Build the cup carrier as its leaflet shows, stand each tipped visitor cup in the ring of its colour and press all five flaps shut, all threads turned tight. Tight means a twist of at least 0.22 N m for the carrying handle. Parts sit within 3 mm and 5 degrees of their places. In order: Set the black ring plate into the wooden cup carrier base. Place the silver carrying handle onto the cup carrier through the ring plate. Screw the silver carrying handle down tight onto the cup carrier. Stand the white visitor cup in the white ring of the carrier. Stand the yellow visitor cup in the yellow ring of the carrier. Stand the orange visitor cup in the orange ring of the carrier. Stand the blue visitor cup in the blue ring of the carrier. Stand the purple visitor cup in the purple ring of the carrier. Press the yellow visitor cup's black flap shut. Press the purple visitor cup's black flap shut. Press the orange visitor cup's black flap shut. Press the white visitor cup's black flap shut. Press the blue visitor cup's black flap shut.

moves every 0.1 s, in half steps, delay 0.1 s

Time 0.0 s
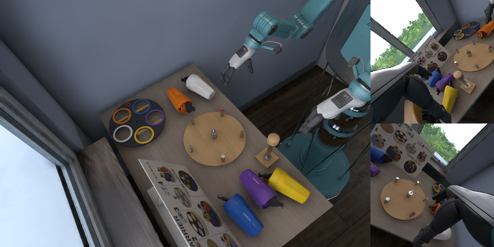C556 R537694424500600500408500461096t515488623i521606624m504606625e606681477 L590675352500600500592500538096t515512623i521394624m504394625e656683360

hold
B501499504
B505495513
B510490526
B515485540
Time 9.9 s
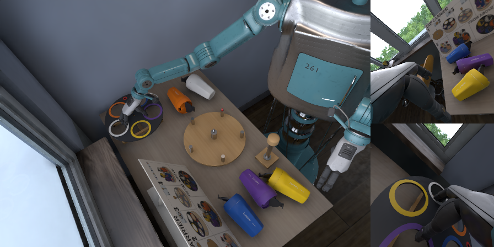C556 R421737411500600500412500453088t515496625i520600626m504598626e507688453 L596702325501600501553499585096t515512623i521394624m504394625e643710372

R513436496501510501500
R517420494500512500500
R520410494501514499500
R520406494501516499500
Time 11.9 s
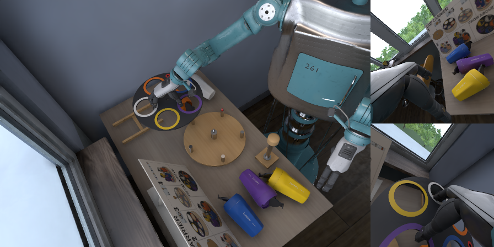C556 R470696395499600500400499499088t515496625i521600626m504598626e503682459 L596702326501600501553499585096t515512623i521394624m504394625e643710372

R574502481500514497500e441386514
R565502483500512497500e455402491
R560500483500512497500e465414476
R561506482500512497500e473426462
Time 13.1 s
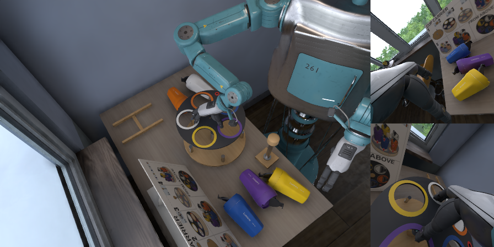C556 R506720384500600501405500531088t515496625i521600626m504598626e492655434 L596702325501600501553499585096t515512623i521394624m504394625e643710371

R513566499500508497500
R504552499500504500500
R501540499500502500500
R503528500
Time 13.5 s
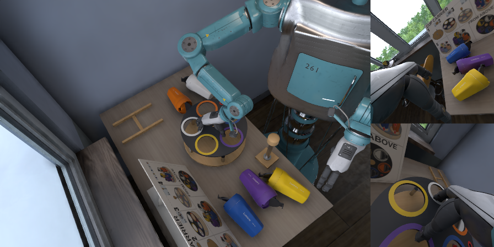C556 R508732384501600501406500535088t515496625i521600626m504598626e494662432 L596702325501600501553499585096t515512623i521394624m504394625e643710372

R500512500
hold
hold
R501504501499500501500
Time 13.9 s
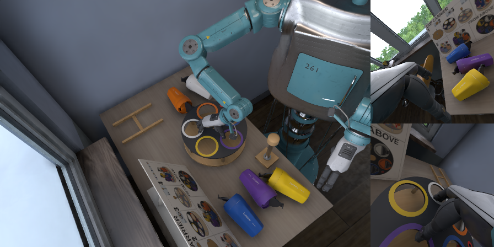C556 R508734384501600501406500535088t515496625i521600626m504598626e495663432 L596702325501600501553499585096t515512623i521394624m504394625e643710372

R501510501494502503500
R501514501
R499512501
hold
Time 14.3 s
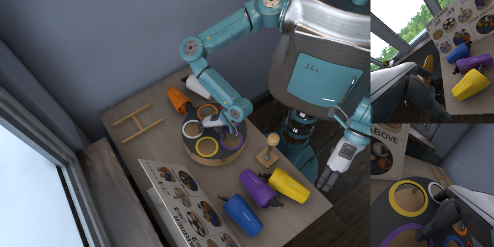C556 R508737384500600498407500536088t515496625i521600626m504598626e495664432 L596702325501600501553499585096t515512623i521394624m504394625e643710372

hold
Rt502535501
hold
R500500500
R501506499e500496494
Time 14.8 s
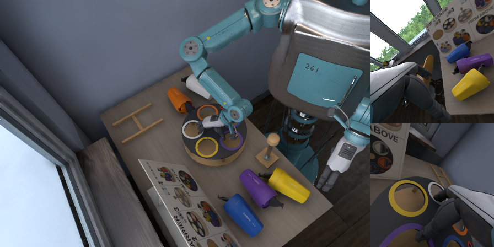C556 R508737384500600498407500536088t515496625i521600626m504598626e495664432 L596702325501600501553499585096t515512623i521394624m504394625e643710372

R501512499
R501512499
R500512500
R500512500
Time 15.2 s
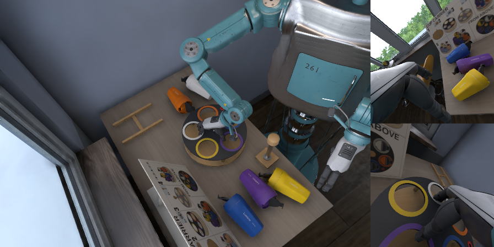C556 R508740384500600498407500536088t515496625i521600626m504598626e496665431 L596702325501600501553499585096t515512623i521394624m504394625e643710372

R500510500
R500506500
hold
hold
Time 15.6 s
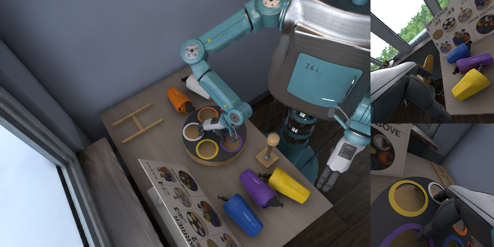C556 R508742384499600498407500536088t515496625i521600626m504598626e496666431 L596702325501600501553499585096t515512623i521394624m504394625e643710372

R500502500500500500500t501517502i500487502m500494500
Rt499500500i500499500m500499500
Rt500499500i500501500m500501500
Rt500499500i500502500m500502500
Ri500501500m500502500
Rt501500500i500501500m500503500
Rt500499500m500504500
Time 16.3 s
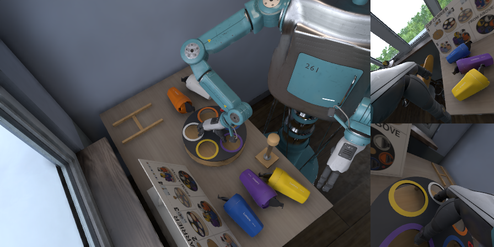C556 R508742384499600498407500536096t515491624i521604625m504604626e496666431 L596702325501600501553499585096t515512623i521394624m504394625e643710372

Rm500502500
Rt500499500i500499500
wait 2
Rt501501500
Rt501502501
hold
Rt501503501
hold
Ri500501500
Rt500503501
Rt500504501
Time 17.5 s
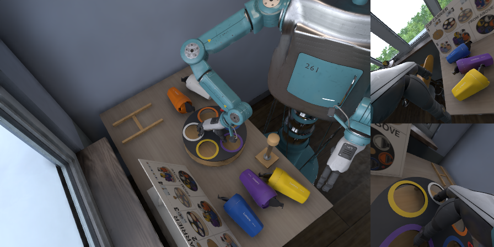C556 R508742384499600498407500536096t515490623i521603625m504604626e496666431 L596702325501600501553499585096t515512623i521394624m504394625e643710372

hold
hold
Ri501500500
R500500500t501500500
hold
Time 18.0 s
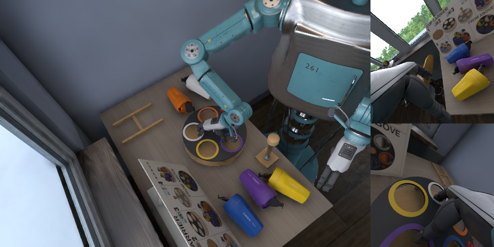C556 R508742384499600498407500536096t516492624i522604625m504604626e496666431 L596702325501600501553499585096t515512623i521394624m504394625e643710372

hold
hold
Rt500499500i500499500
hold
hold
Rt500501500
Ri500501499
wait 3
Rt500501500i500501499
Rt500503500i500501499
Rt500504501i500502499
Rt500505501i500502498
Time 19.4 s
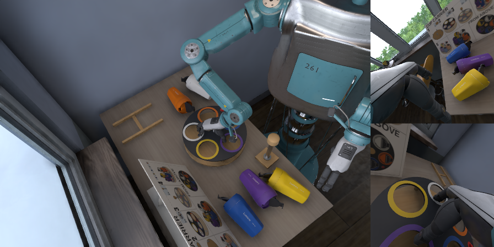C556 R508742384499600498407500536096t515493624i521603625m504604626e496666431 L596702325501600501553499585096t515512623i521394624m504394625e643710372

Rt501506501i500503498
Rt501506501i500503498
Rt501504501i500503498
Rt500503501
Ri500502498
Rt500502500
Ri500503498
hold
Rt500501500
hold
Ri501503498
Ri501503498
R500492500i501503498
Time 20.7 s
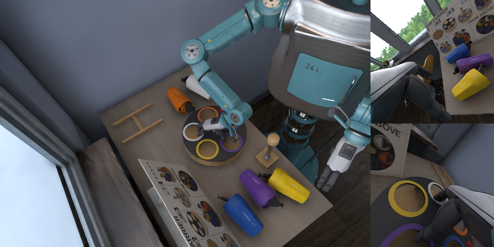C556 R508742384499600498407500536096t516494624i522605624m504604626e496666431 L596702325501600501553499585096t515512623i521394624m504394625e643710372

R500474500i500504498
R500452500
R500432500t500500501i500501500
R500418500500494500500t500496500m500502500e484458510
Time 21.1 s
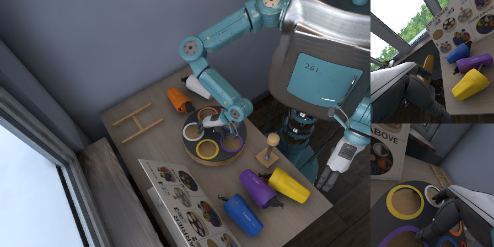C556 R508732384499600498407500536095t516494624i522605625m504604626e494662433 L596702325501600501553499585096t515512623i521394624m504394625e643710372

R499406499500488500500t500495499e483450514
R500410500500480500500t500495499e486454517
R500426500500474500500i499500500e487458521
R500446500503474500500e490470521
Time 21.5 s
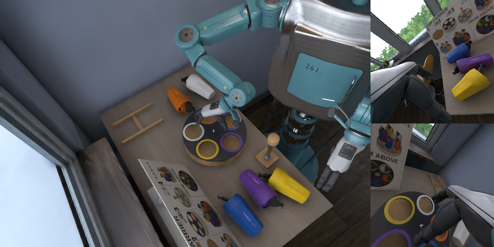C556 R508714384500600497403500523096t515488623i522605624m504605626e491652436 L596702325501600501553499585096t515512623i521394624m504394625e643710371

R500464500503478500500e494480517
R500480500500486500500m500501499
R500492500
hold
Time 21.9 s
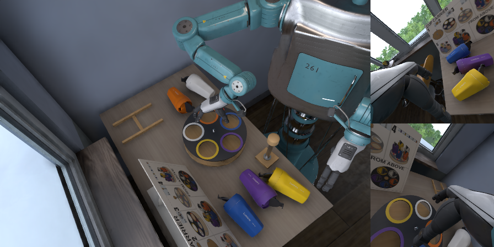C556 R508709384500600498401500512096t515488623i521605624m504606625e490649439 L596702325501600501553499585096t515512623i521394624m504394625e643710372

hold
B500501499
B500502491
B501504477
B502507462
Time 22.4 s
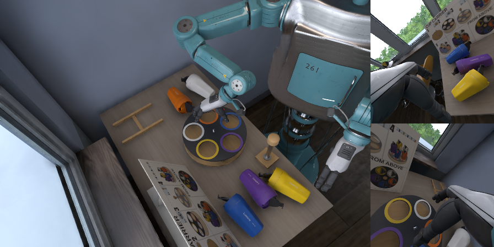C556 R507709387500600498401500515096t515488623i521605624m504606625e492649443 L594702326501600501556499583096t515512623i521394624m504394625e642710370

B503510448
B503511438
B504512432
B504513431
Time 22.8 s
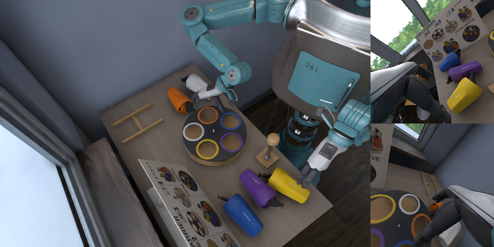C556 R506709404499600498406500533096t515488623i521605624m504606625e500649462 L580702328501600501570499572096t515512623i521394624m504394625e635710364

B504513434
B503511441
B502509451
B502506464
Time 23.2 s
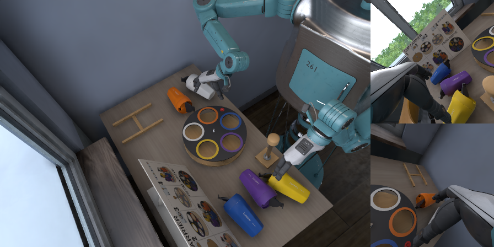C556 R507709422499600498413500549096t515488623i521605624m504606625e512649479 L566702333501600500582499558096t515512623i521394624m504394625e627710358

B501503480
hold
hold
hold
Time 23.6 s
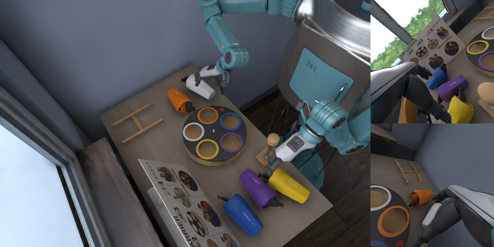C556 R508709425499600498415500552096t515488623i521605624m504606625e514649482 L563702335501600500584499555096t515512623i521394624m504394625e625710357

hold
hold
R511498489500492500500t500504501i500495501m500494500 L483502491500506500500t500496501i500505501m500505500e494496477
R523496475500484500500t500510501i500490501m500489500 L463504483500510500500e489492455
R534496461500474500500t500513501i500487500m500487500e489488466 L442506470500516500500i500505501m500505500e483484429
